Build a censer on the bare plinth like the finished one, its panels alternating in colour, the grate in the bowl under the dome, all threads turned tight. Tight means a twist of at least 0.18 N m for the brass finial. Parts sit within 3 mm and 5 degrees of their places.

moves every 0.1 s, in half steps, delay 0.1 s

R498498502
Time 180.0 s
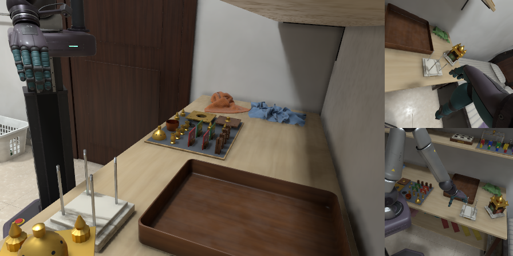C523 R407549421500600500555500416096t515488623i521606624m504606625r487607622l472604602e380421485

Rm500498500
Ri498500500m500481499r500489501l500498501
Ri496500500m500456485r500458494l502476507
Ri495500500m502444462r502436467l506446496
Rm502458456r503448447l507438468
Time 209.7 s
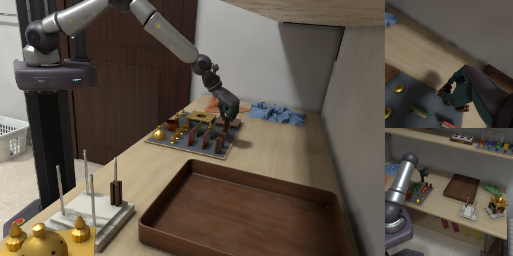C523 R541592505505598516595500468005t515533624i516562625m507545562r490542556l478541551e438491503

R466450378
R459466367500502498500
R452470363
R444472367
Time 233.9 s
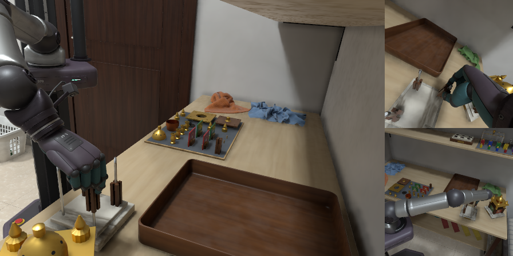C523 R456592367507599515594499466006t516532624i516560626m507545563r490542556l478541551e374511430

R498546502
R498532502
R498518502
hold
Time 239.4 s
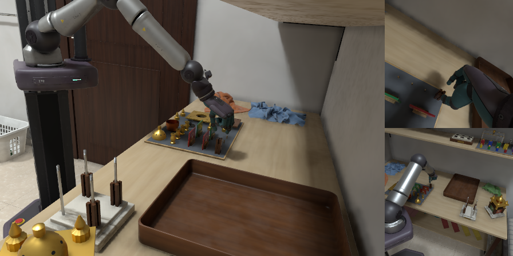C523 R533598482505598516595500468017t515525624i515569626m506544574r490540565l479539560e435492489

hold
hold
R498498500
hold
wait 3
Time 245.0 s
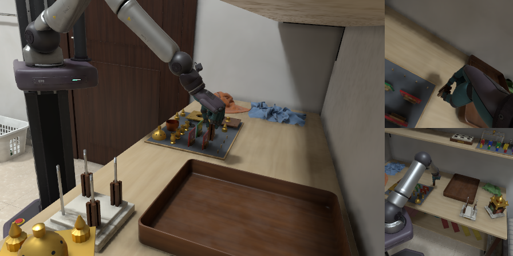C523 R520587468505599516595500468007t515531624i516560625m507545562r490543556l478542551e422481477

R407450400
R407452400
R407454398
R405456399
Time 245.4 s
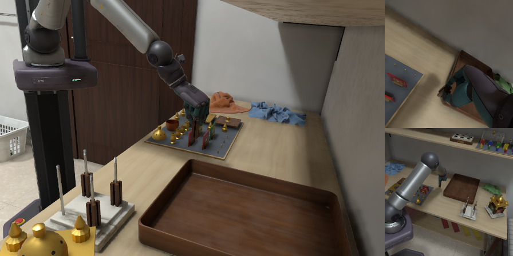C523 R505580451505599516595500469007t515531624i516560625m507545562r490543556l478542551e406475465

R405456399
R405458399e399494442
R405460399502502500500
R404464397t503516495i502485494
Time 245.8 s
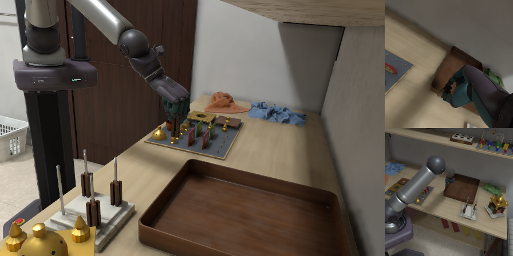C523 R490573434505598516595500468007t515531624i516560625m507545562r490543556l478542551e390473456

R404466397
R404468397
R402468397
R402470397
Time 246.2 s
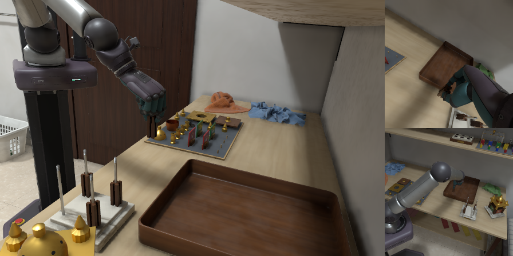C523 R476568419506598517595500468007t516531624i516560625m507545562r490543556l478542551e379474451

R402472397
R402476397500502498500
R402478397
R402480395
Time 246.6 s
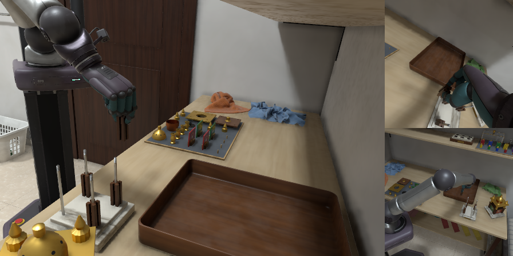C523 R461564402506598517595500467007t516531624i516560625m507545562r490543556l478542551e366476447

R404482395
R404484395
R409490404
R422500418500502500500
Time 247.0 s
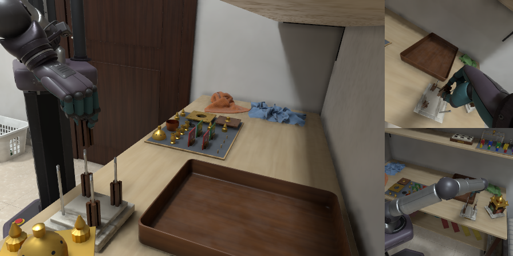C523 R445561384507598517594499467007t516531624i516560625m507545562r490543556l478542551e357481443

R441516442
R465532465
R484534484
hold
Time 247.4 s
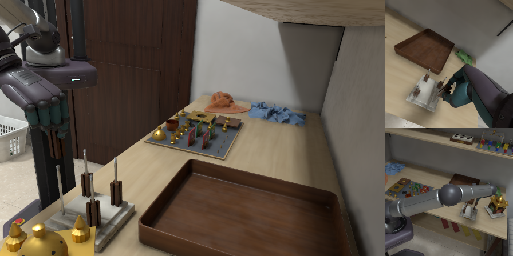C523 R436564374507598517594499466007t516531624i516560625m507545562r490543556l478542551e354487439

R498510500
hold
hold
hold
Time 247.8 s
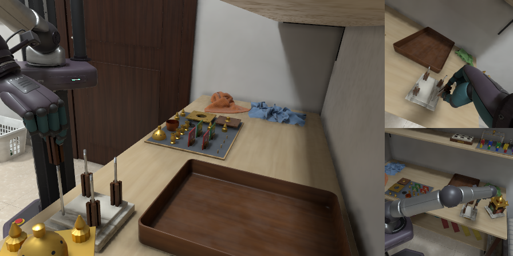C523 R435566374507598517594499466007t516531624i516560625m507545562r490543556l478542551e354489438

hold
hold
R501498504
hold
R503498504
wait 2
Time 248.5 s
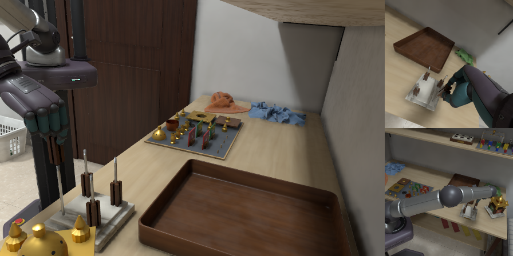C523 R436566374507598517594499466007t516531624i516560625m507545562r490543556l478542551e354489438

R498498502
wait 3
Rt501516495
hold
hold
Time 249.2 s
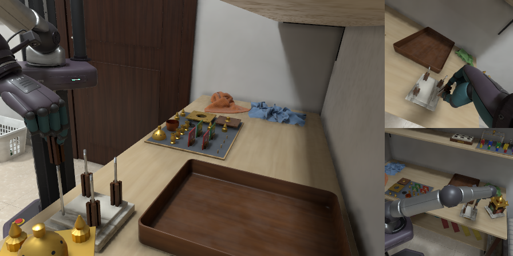C523 R436566374507598517594499466007t516531624i516560625m507545562r490543556l478542551e354489438

hold
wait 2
R500500502500498502500
R500502500500496502500
R502504500
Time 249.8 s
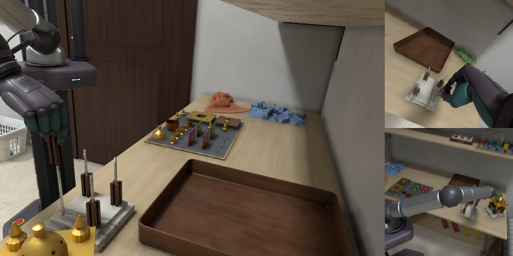C523 R436566374506598517594500467007t516531624i516560625m507545562r490543556l478542551e354489438

R500506502498496502500
R500508502
R500510502
R500512502500500500500
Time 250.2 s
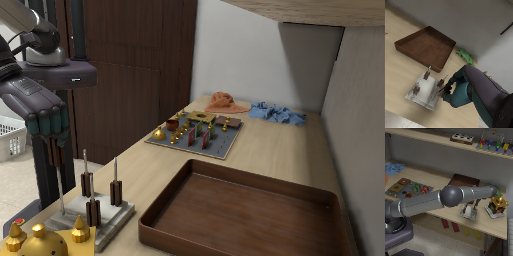C523 R436568374505599516595501468007t516531624i516560625m507545562r490543556l478542551e355490438

R498512502
R498510502
hold
hold
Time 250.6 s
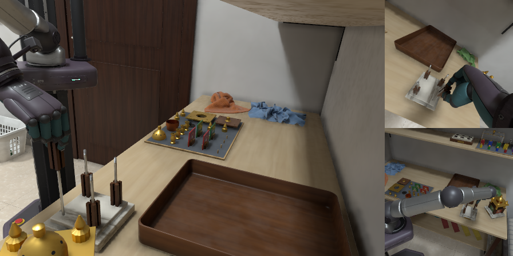C523 R436570374505598517595501468007t516531624i516560625m507545562r490543556l478542551e355491437

hold
hold
R500508502
R500520502
R499536504
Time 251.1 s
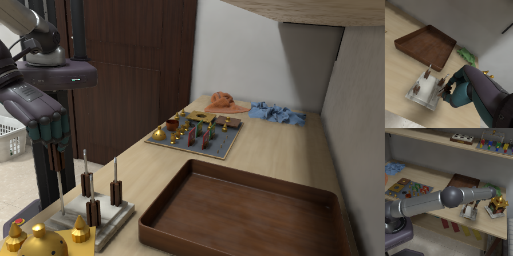C523 R436571374505598517595501468007t516531624i516560625m507545562r490543556l478542551e355491437

R498548502
R499558504
R498562502
R500562502
